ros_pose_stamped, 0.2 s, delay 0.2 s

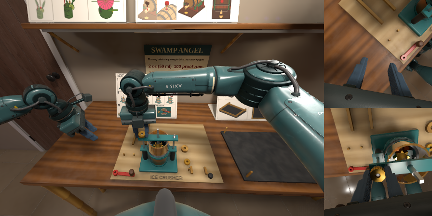R 407 85 204, -1 1 -100, 10 -99 -1, 26. L 422 288 184, 17 -30 -94, -87 -49 0, 41. Base. Camera 116 2 551, 80 2 -61, 2 -100 0
right_pose: {position: {x: 0.4068, y: 0.0853, z: 0.2035}, orientation: {x: -0.999, y: -0.051, z: 0.003, w: 0.003}}
right_gripper: {position: 0.0263}
left_pose: {position: {x: 0.4221, y: 0.2881, z: 0.1836}, orientation: {x: 0.850, y: -0.497, z: 0.150, w: 0.088}}
left_gripper: {position: 0.0405}
base: {forward: 0.0000, left: 0.0000, turn_left: 0.000}

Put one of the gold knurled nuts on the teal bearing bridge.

right_pose: {position: {x: 0.4068, y: 0.0844, z: 0.2035}, orientation: {x: -0.922, y: 0.386, z: 0.004, w: -0.001}}
right_gripper: {position: 0.0004}
left_pose: {position: {x: 0.4223, y: 0.2880, z: 0.1837}, orientation: {x: 0.850, y: -0.497, z: 0.150, w: 0.088}}
base: {forward: -0.0001, left: -0.0001, turn_left: 0.000}
